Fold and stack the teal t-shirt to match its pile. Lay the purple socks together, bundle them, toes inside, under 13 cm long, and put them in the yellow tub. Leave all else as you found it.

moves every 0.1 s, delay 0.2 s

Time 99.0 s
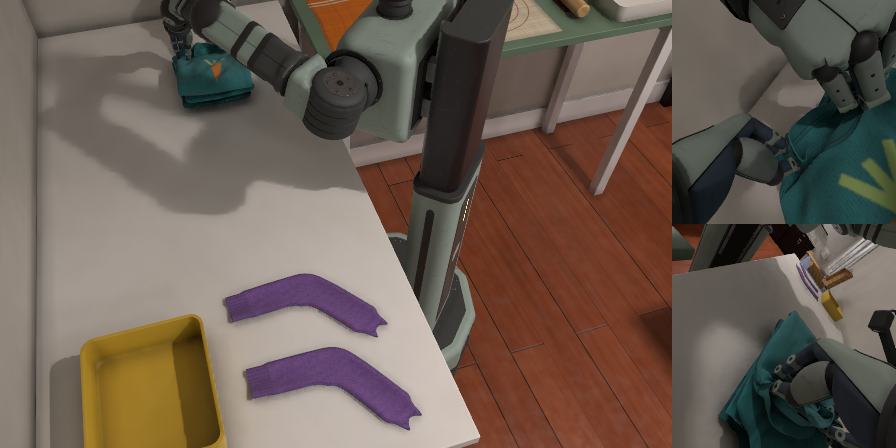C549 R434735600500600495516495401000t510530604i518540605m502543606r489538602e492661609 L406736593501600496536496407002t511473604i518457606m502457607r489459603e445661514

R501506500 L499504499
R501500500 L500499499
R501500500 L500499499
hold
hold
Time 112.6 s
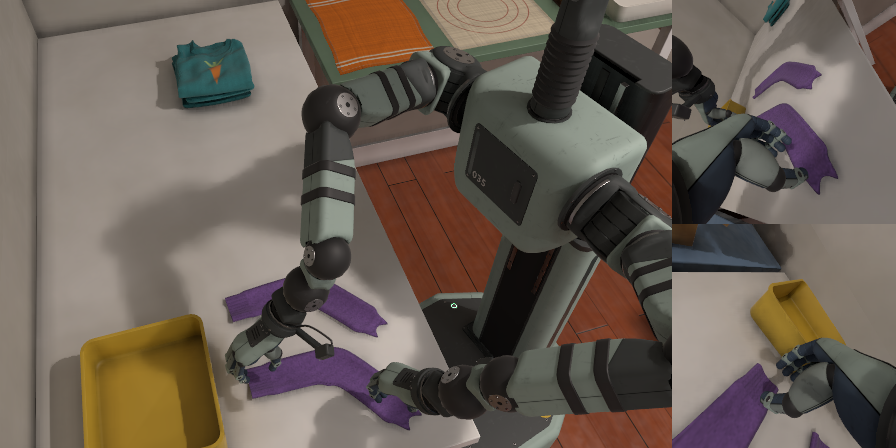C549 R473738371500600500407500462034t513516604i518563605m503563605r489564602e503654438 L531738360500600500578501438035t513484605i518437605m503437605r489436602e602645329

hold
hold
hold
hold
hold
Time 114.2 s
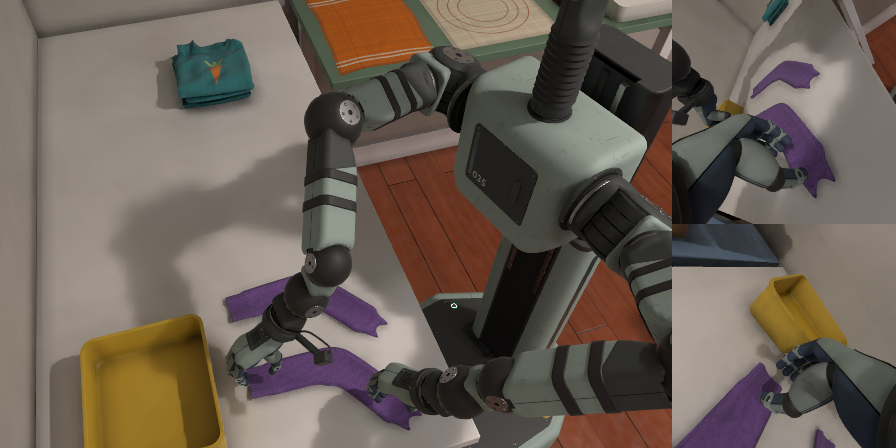C549 R473741371500600500406500465034t513516604i518563605m503563605r489564602e504657436 L531741361500600500579500438035t513484605i518437605m503437605r489436602e601646328

R501510502 L501510502
R501510502 L500510501
R500508501 L500508501
R500507501 L500507501
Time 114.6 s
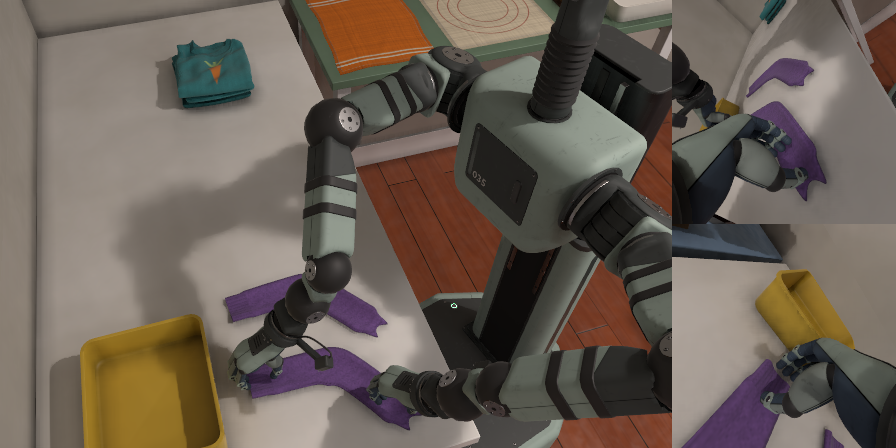C549 R473745371500600500406500465034t513516604i518563605m503563605r489564602e504659436 L531745361500600500578500438035t513484605i518437605m503437605r489436602e599648328

R500505502 L501505501e498507498
R501503502 L501502501
Rt500500501 L500501501
hold
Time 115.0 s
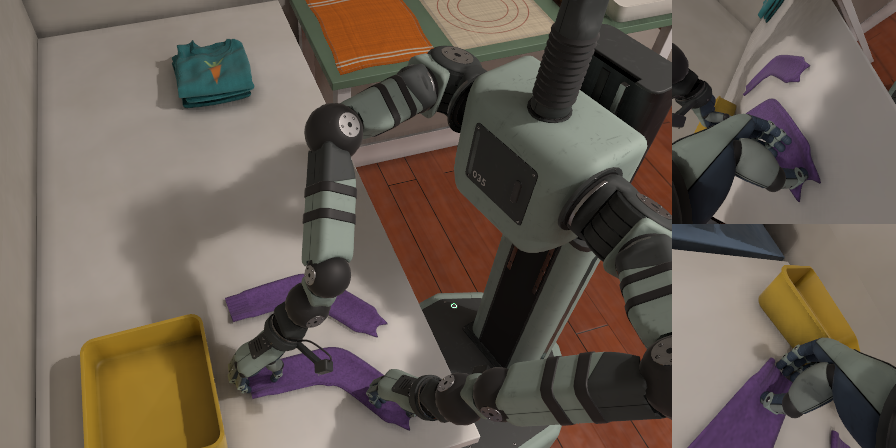C549 R473747371500600500406500465034t513516604i518563605m503563605r489564602e504661435 L532747361500600500578500438035t513484605i518437605m503436605r489436602e598651327

Rt500499501
hold
Rr500499500 Lt500499499
Rt500503500i500496500m500497500r500496500 L500502502t500496499i500503500m500504500r500504500
R502504503t500505500i500495500m500496500r500494500 L498503503t500495500i500504500m500505500r500505500
R503504503i500495500m500495500r500494500 L498503503i500504500r500505500
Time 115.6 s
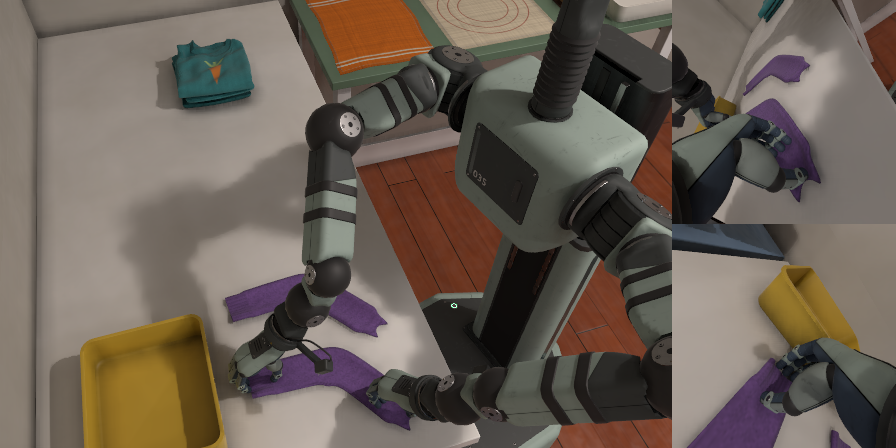C549 R473747371500600500406500465034t513516605i518563605m503563605r489564602e504661435 L531747361500600500578500438034t513484604i518437605m503437605r489436602e598651327

R503504503t500505500i500495500m500496500r500494500 L498503503t500497500i500504500m500504500r500505500
R503504503t500504500i500495500m500496500r500494500 L498503503t500496500i500504500m500504500r500505500
R503504503t500504500i500495500m500496500r500494500 L497503503t500495500i500504500m500504500r500505500
R503504503t500504500i500495500m500496500r500494500 L497503503i500503500m500504500r500505500
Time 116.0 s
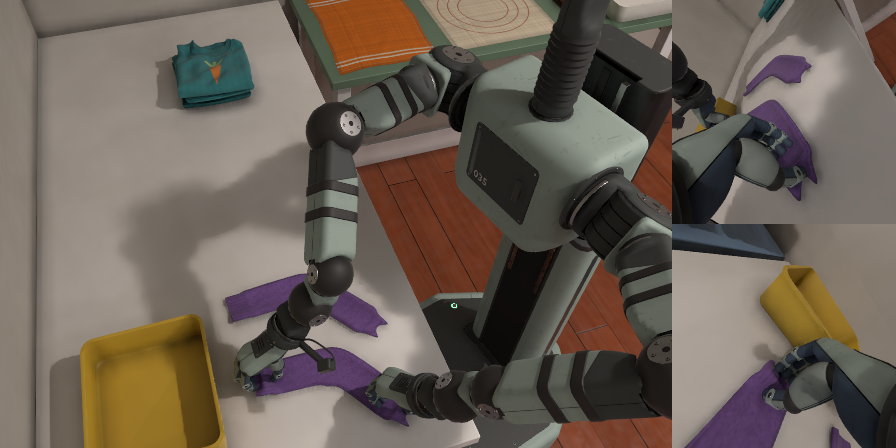C549 R474747371500600500406500465023t513521604i518556605m503557605r489556602e504661435 L530748362499600500579501438026t512481604i518443605m503443605r489443602e597651328

R503504503i500495500m500495500r500494500 L498503503t500495500i500503501m500504501r500505500
R503503503t500503500i500495500m500495500r500494500 L498503503t500494500i500503501m500504501r500505500
R503503503t500503500i500494500m500495500r500494500 L497503503i500503501m500504501r500505500
R503503503t500503500i500494500m500495500r500494499 L497503503t501494500i500504500m500505500r500505500
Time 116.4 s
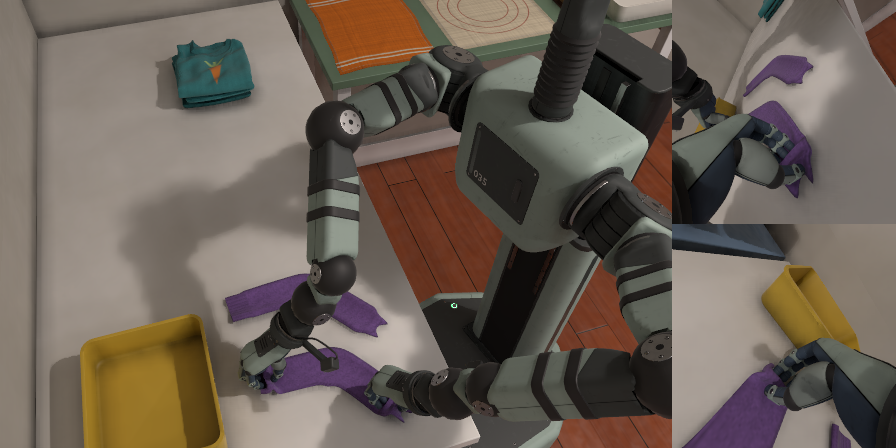C549 R476747372500600500406500465011t513526604i518549606m503551605r489548603e504660435 L529747363500600500578500438015t512477605i518449605m503449605r489450602e595651328

R503503503t499503500i500494499m500495500r500494499e498505501 L498504503t501494500i500505500m500505500r500505500
R503503502t499503501i500494499m500495500r500494500 L498504503t501494499i500504500m500505500r500505500
Rt499503501i500494499m500495500 Lt501498499i500504500m500505500r500505500
Rt499504501m500495500 Li500504500m500505500r500505500
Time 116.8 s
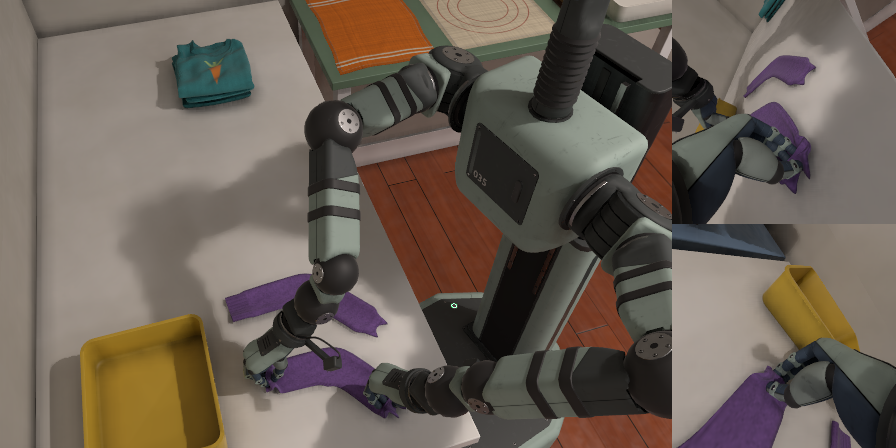C549 R476747372500600500406500465002t513530604i518544606m503545605r489540602e503661436 L528747364500600500578500438004t512472605i518455605m503456605r489456602e593651328

R501504502t500506499m500494499 Li500504500m500505500r500504500
Rt501512496i499491497m500496498 Li500504499
Rt503528487i497482492m501491495 L502503500t501489497i500504498m500502499
Rt505540475i496474485m501487492 Lt503473489i499513494m501505496
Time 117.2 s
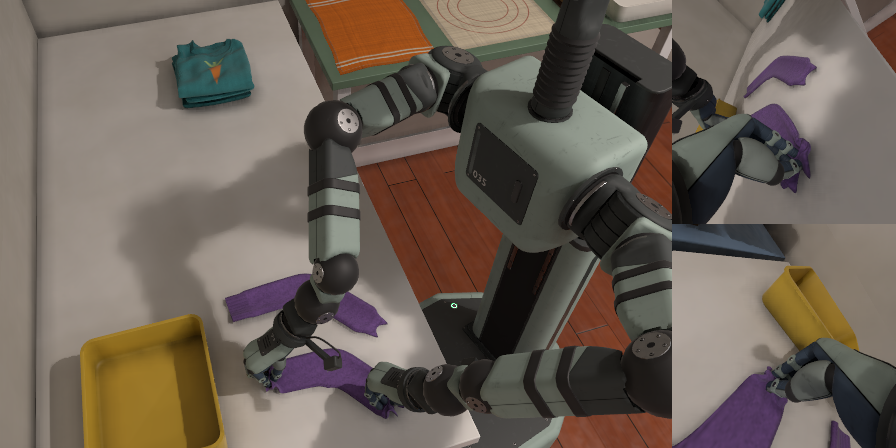C549 R476747372500600500406500465000t513531605i518543606m503542606r489538603e503660436 L527748365499600500578501438000t512473604i518459605m503461605r489461602e593651328

Rt506542473i495473484m501486492 Lt506461478i497520488m501509493
Lt506461476i498523487m501511493
Rt506541473 Li498523486
Lt506462476i497524486m501512493
Lt506461476m501513493
R501503502 L501502500i497523486
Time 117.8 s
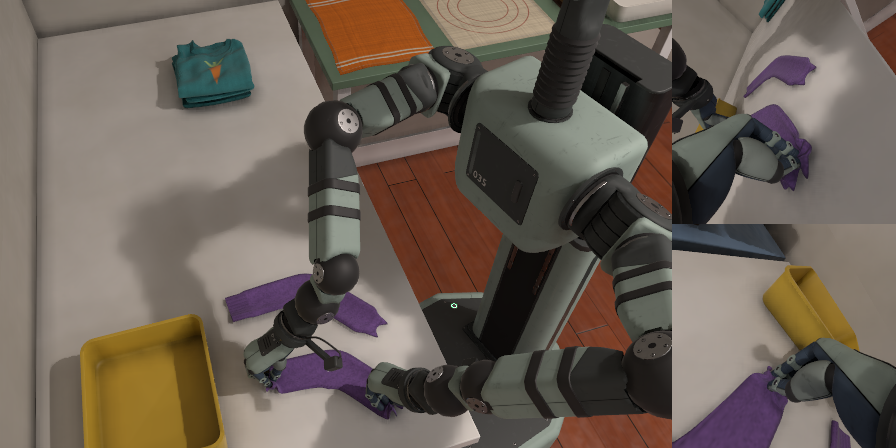C549 R476747372500600500406500465000t513533605i519542606m504542606r489538603e503660436 L528748365499600500578501438000t512469604i518459605m504461605r489461602e593651328

R501502502 L501500500t507462476m502514493
R501499502 L501497500i496523486
R501495502 L501494501i496523485
R501490503 L501489502t507464476
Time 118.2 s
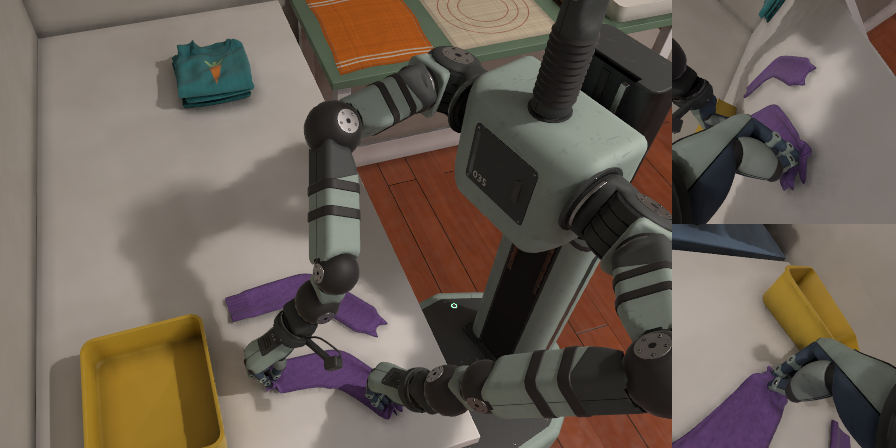C549 R477747372500600500406500465000t513533605i519542606m504542606r489538603e503660436 L528747364500600500578500438000t512465603i518461604m503461606r489461602e594650328

R501485503 L501485503m502514490
R502483504 L501482504
R501482504 L501481504t507468478i496519487
R500481505 L501481505
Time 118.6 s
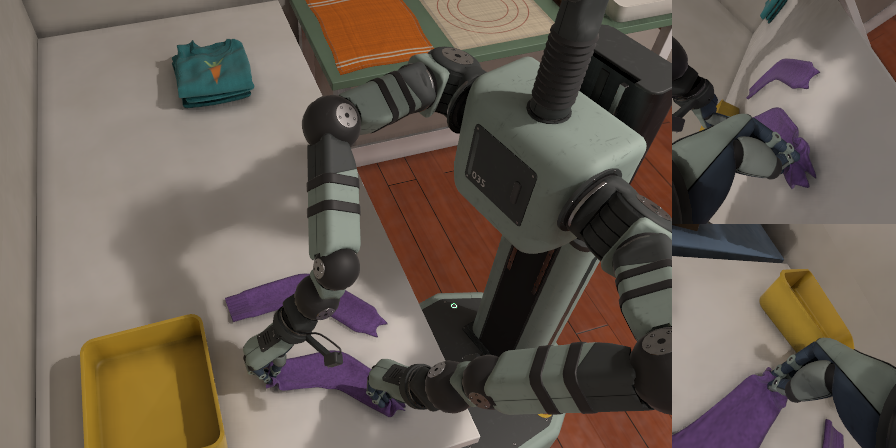C549 R477742372500600500406500465000t513533605i519542605m504542606r489538603e503656438 L528742365500600500578500438000t511461602i517465603m503460606r489461602e596647329

R500481506 L501481506
R501482507 L500482508
R500483509 L499483511
R499485513500499500500 L498485515
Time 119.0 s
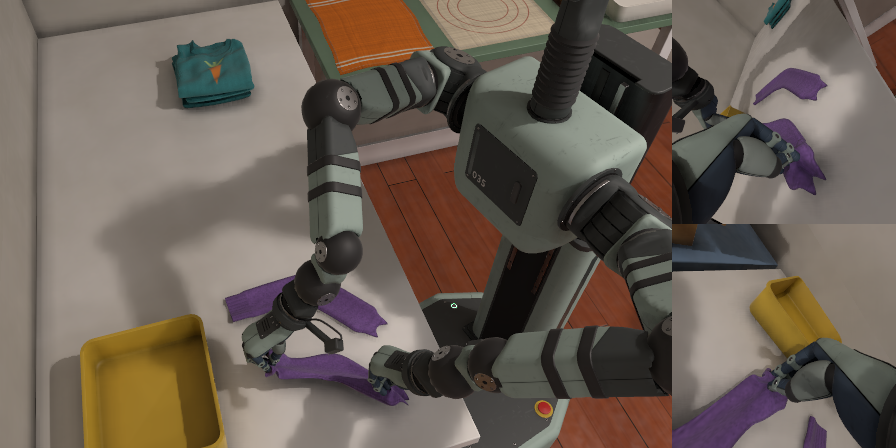C549 R477735374500600500406500465000t513533605i519542605m504542606r489538603e503652440 L528735366500600500579500438000t511460602i518465603m503459606r489461602e598643330

R497486516 L497486519499499500500
R496487520500498500500 L497487523499498500500
R495487523 L496488526
R494488525500499500500 L495489527500499500500e486493508
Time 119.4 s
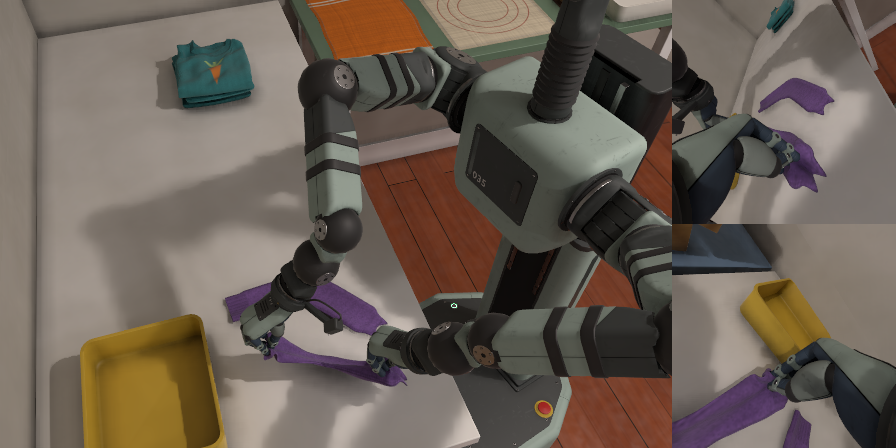C549 R476728379500600500407500464000t513533605i519542606m504542606r489538603e501646445 L527729372500600500579500439000t511459602i518465603m503459606r489461602e598638333

R494491527500499500500 L494490528
R494493527500499500500 L494493529501498500500
R494494526500499500500e490497526 L494495529
R494496525500498499500 L495497528500499500500
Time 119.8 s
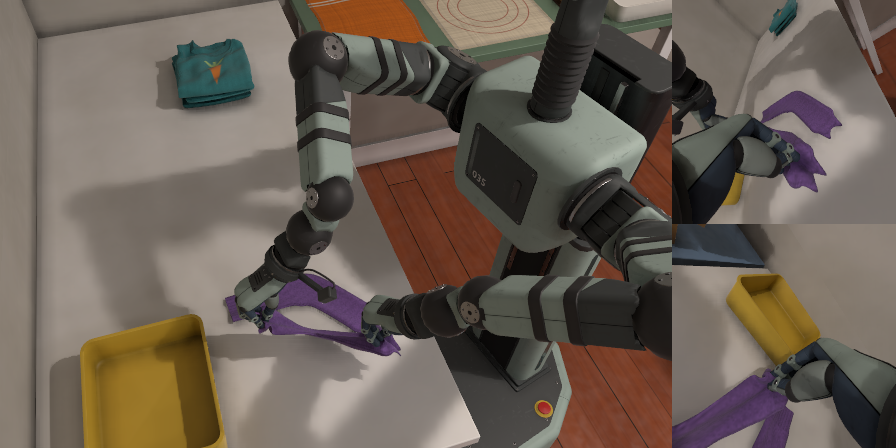C549 R473723390500600500408500462000t513533605i519542606m504542606r489538603e496640458 L524724385500600500580500440000t511459602i518465603m503459606r489461602e590633338

R494498525 L495498526500499500500
R494499524 L494499525
R494499523500499500500 L495500524500499500500
R494500522 L495500524
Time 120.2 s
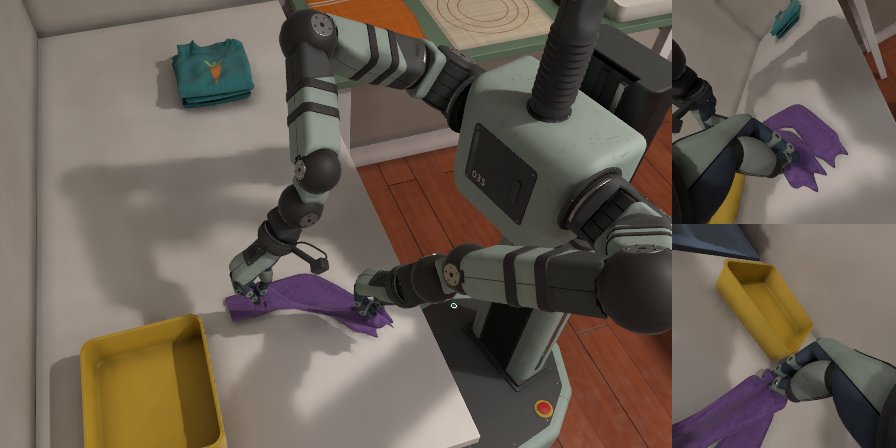C549 R470722400500600500408500460000t513533605i519542606m504542606r489538603e493639467 L521722395500600500581500442000t511459602i517465603m503459606r489461602e584631343

R494500521 L495499523500499501500
R495500519500499500500 L495499521
R496500517 L496500518
R497500515 L497500516500499500500
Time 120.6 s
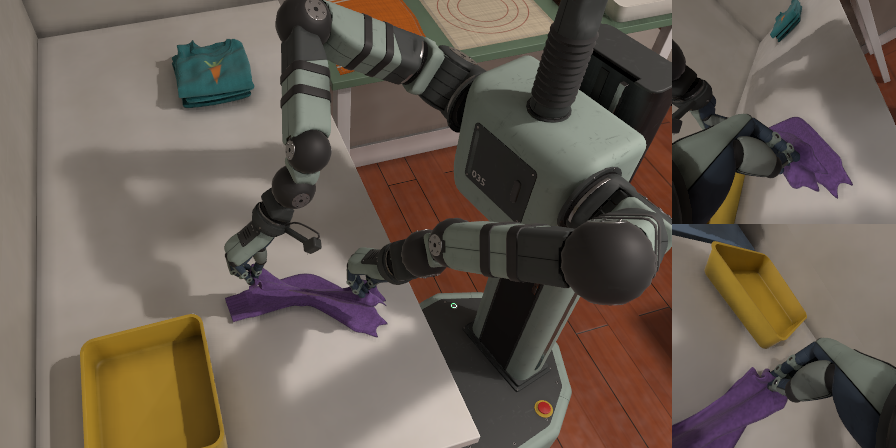C549 R467722410500600500409500459000t513533605i519542606m504542606r489538603e491639479 L518722406500600500582500443000t511459602i517465603m503459606r489461602e574629352

R497500513 L498500514
R498500511 L498500511
R499499508500499501500 L499499508
R499499505 L500499505
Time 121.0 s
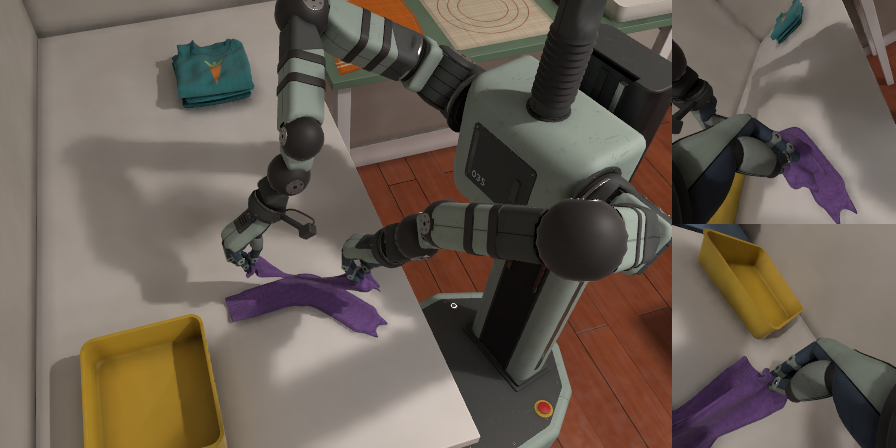C549 R465722417501600500409500459000t513533605i519542606m504542606r489538603e490639485 L516723413500600500583500444000t511459602i517465603m503459606r489461602e570628357

R500500503 L500499503
L500500502
hold
R501499500
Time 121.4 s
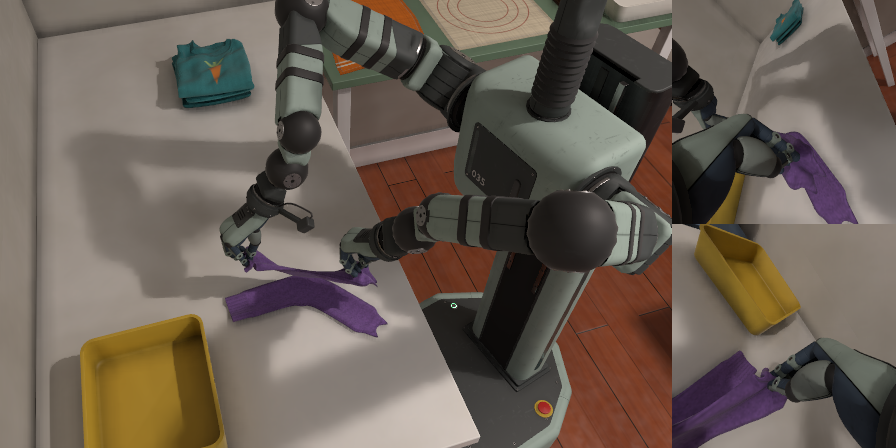C549 R464722419500600500409500458000t513533605i519542606m504542606r489538603e490639487 L516723415500600500583500444000t511459602i517465603m503459606r489461602e568628358

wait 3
L502499499
R502499499 Le500504496
L502500499
hold
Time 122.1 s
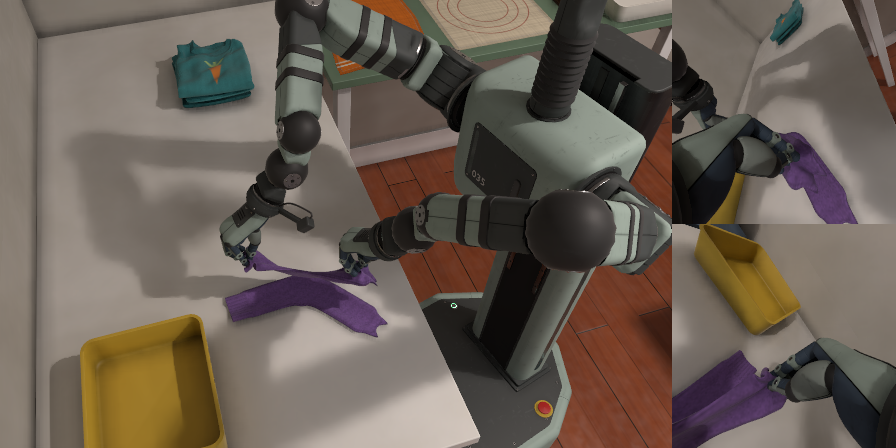C549 R464722419500600500409500458000t513533605i519542606m504542606r489538603e490639487 L516723415500600500583500444000t511459602i517465603m503459606r489461602e569628358

hold
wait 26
R501500500 L501500500
R501501500 L501501500
R501503500 L501503500
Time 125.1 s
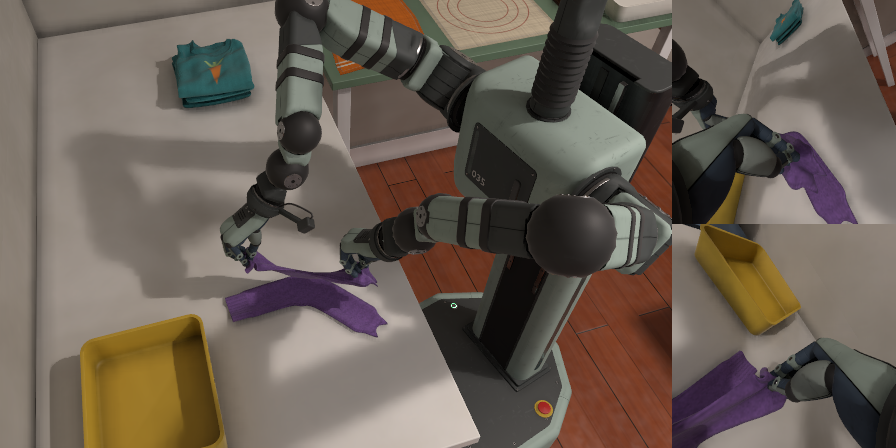C549 R464722418500600500409500458000t513533605i519542606m504542606r489538603e490639487 L516723415500600500583500444000t511459602i517466603m503459606r489461602e569628357

R502504500 L501505500
R502506500 L501506500
R501508500 L501507500
R500509500e496509497 L501509500
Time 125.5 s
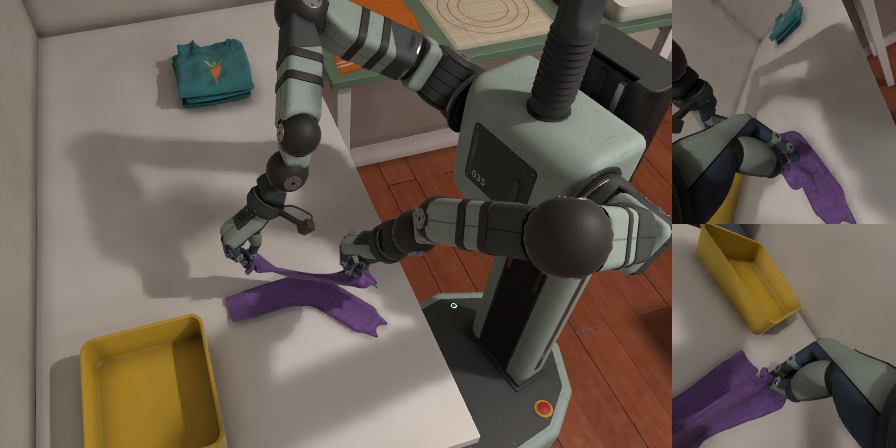C549 R464724418500600500409500458000t513533605i519542606m504542606r489538603e490640486 L516724415500600500583500444000t511459602i517466602m503459606r489461602e568629357

R501509499e496508497 L501510499
R501510499e496508496 L501510499
R501510498 L501510499
R501509495 L501510496
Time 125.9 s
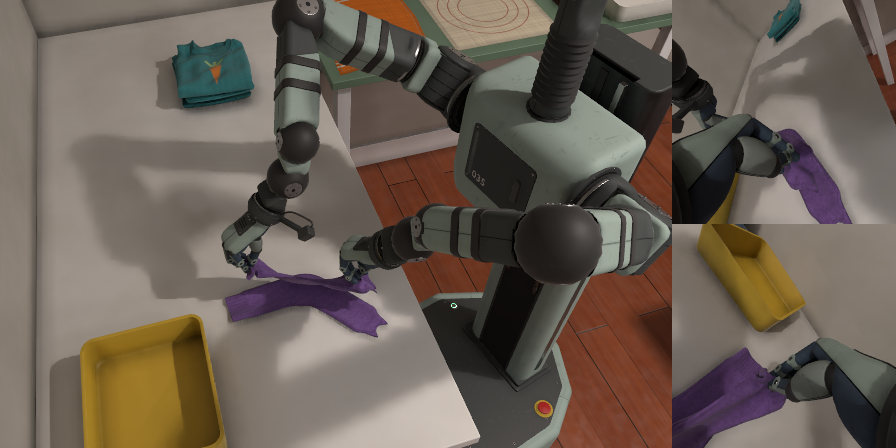C549 R464728418500600500409500458000t513533605i519542606m504542606r489538603e489642485 L516728415500600500583500444000t511459602i517466602m503459606r489461602e566632357

R501508492 L501509492
R500508491 L500508490
R500507490 L500508489
R500508491 L501508491
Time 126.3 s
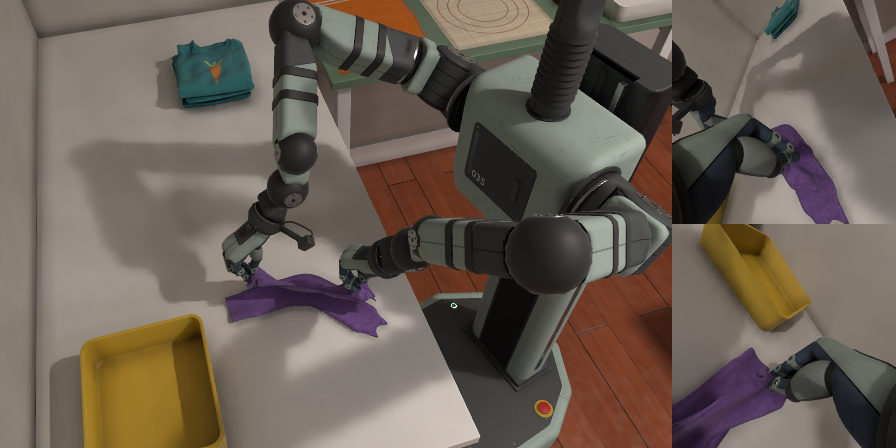C549 R464733416500600500409500458000t513533605i519542606m504542606r489538603e488645481 L516733412500600500583500444000t511459602i517466602m503459606r489461602e564636355

R501509492 L501509492
R501510494 L500510494
R501511495 L500511495
R500510496 L500511496
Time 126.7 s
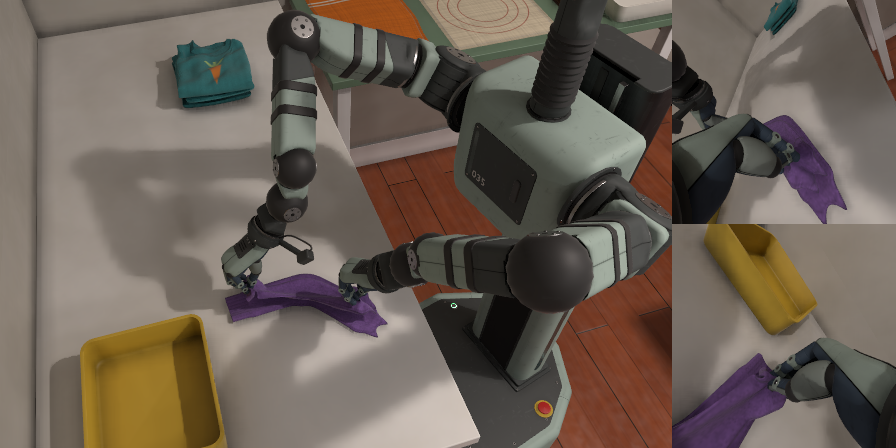C549 R464737412500600500409500458000t513533605i519542606m504542606r489538603e487648476 L516737408500600500583500444000t511459602i517466602m503459606r489461602e564640352

R500509498 L500510497
R501508498 L501508498
R501507499 L501507499
R501506499 L501506499
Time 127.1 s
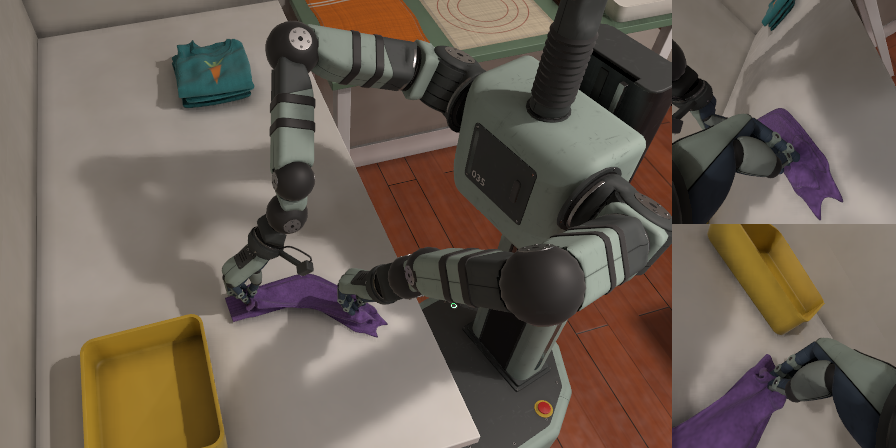C549 R464741410500600500409500458000t513533605i519542606m504542606r489538603e486651474 L515742406500600500583500444000t511459602i517466602m503459606r489461602e563643351

R501505499 L501505499
R501503500 L501503500
hold
R501500501 L501500501
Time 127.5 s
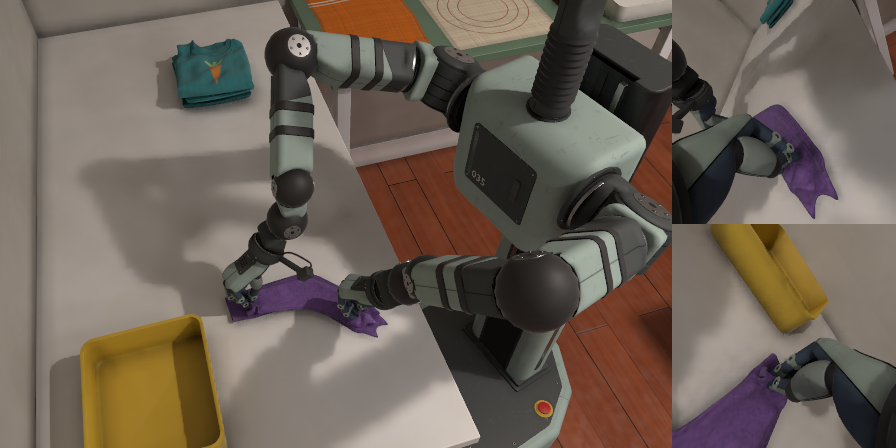C549 R464744410500600500409500458000t513533605i519542606m504542606r489538603e486652473 L515745406500600500583500444000t511459602i517466602m503459606r489461602e562645350

hold
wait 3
R500499500 L502500499t507470479i496518488m502516491
R499499499t504530483i497483491m500494495r500506501 L503500498t505480488i498509495m501507495r499494501
R499500499t501503497i499506500m499511499r498519502 L504499498t502505500i501489502m500487500r499484502
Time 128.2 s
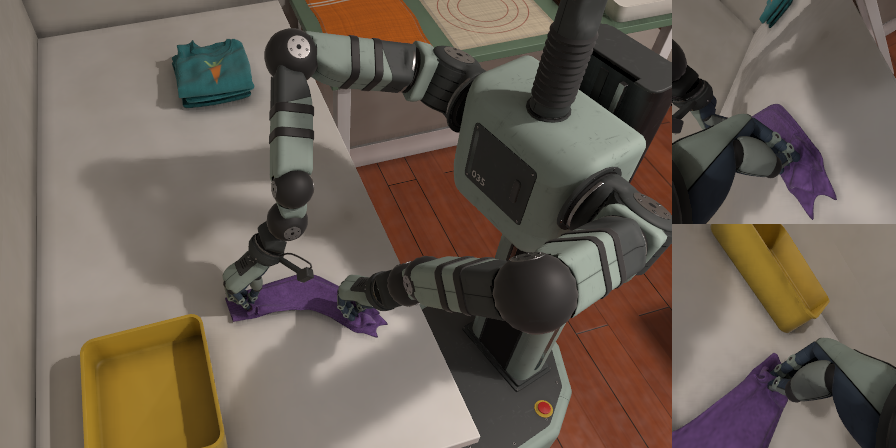C549 R463744410500600500409500458000t513533605i519542606m504542606r489538603e486652473 L515745406500600500583500444000t511459602i517466603m503459606r489461602e562645350

R498500499t500480500i499520501m500526501r500524500 L504499498t501528503i502470503m500475499r498472500
R498499499t500475501i499521500m501521500r500524500 L504500498t502536504i502470503m501477500r500478500
R498499499t500476500i499520498m501515499r502513498 L504500498t502528503i499478501m501484499r502488499
R499499499t500490500i500510499r501506499 L504499498t501512500i498489499m501493499r502493499
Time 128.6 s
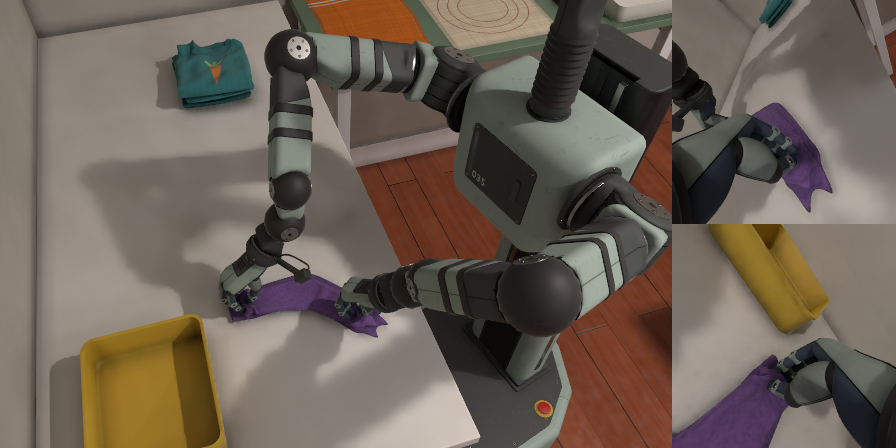C549 R462745409500600500409500458028t513520605i518559607m503563606r488562604e486653473 L517745405500600500583500444028t512480605i520441606m503437606r487437603e563645349

R499499499t500498500i500504500 L504499498
R498499499 L504500498
R498499499i500499500 L504500498
R498499499 L504499498
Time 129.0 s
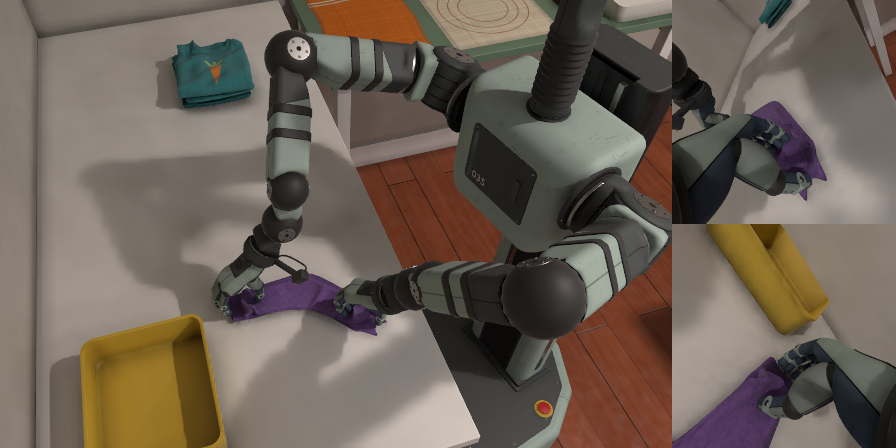C549 R461744408500600500409500458045t512511605i518568606m504568605r489568602e486653472 L518745404500600500583500444048t513492605i518431605m504430605r489430602e564645348

R498500499 L504499498t500499500
R499500499 L504499498
R499499499 L504500498
R498498499 L504500499
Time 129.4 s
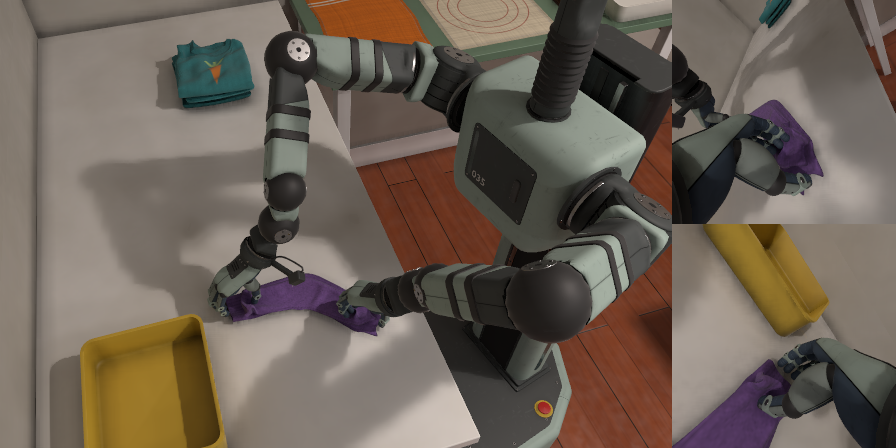C549 R460745408500600500409500458044t512511605i517567605m504568605r489568603e486653472 L519745403500600500583500444048t513491605i518430605m504430605r489430602e565645347

R498498499 L504499499
R499496500 L503497499
R501493501 L501495499
R502488501 L501491500
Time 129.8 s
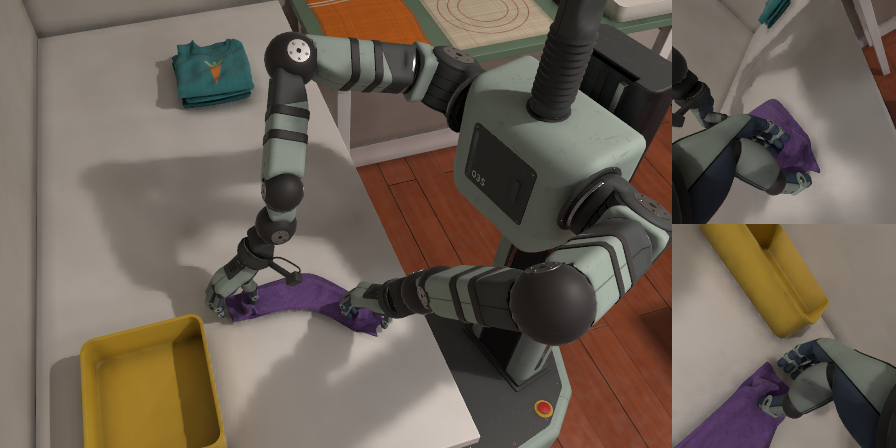C549 R459744407500600500409500458044t512511605i517567605m504568605r489568603e486653472 L521745403500600500583500444048t513491605i518430605m504430605r489430602e566645347

R501483500 L501487501
R501481500e502493504 L502486501
R501481500e502493503 L502486501
R501481500e502492503 L501486500
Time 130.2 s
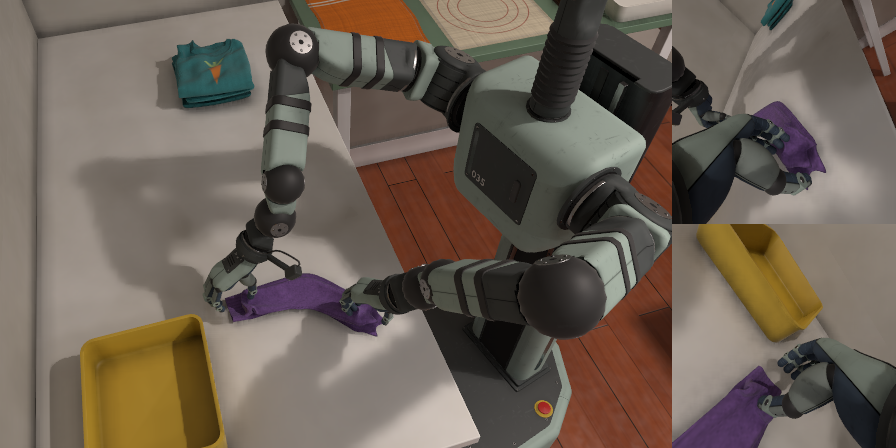C549 R459739407500600500409500458044t512511605i517567605m504568605r489568603e487650473 L521741402500600500583500444048t513491605i518430605m504430605r489430602e567642347

R501482500 L501487500
R501486500 L501490500
R501490501 L500493500
L500496500
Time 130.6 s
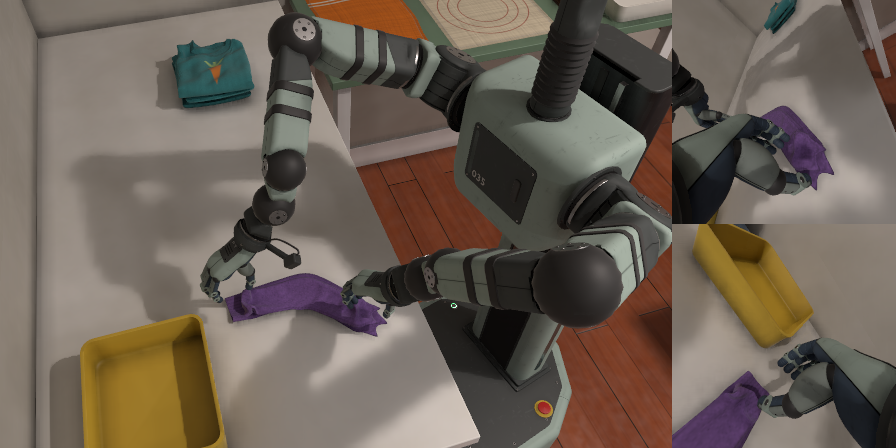C549 R459731407500600500409500458044t512511605i517567605m504568605r489568603e488646475 L521735402500600500583500444048t513491605i518430605m504430605r489430602e570637347

R501498500 Le501503497
L501499501
hold
Lt500498500i500502500m500502500r500502500
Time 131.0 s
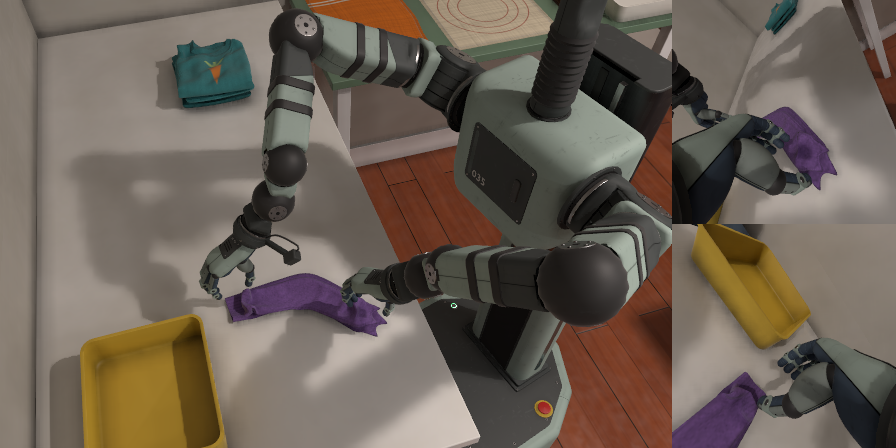C549 R459730407500600500409500458044t512511605i517567605m504568605r489568603e488645475 L521734402500600500583500444048t513491605i518430605m504430605r489430602e571636347

L501501501t500496500m500501500r500503500
L501503501t501485498i500508499m500504499
L501506501t500499500i500501500m499500500
L500508502501500501500m500501500
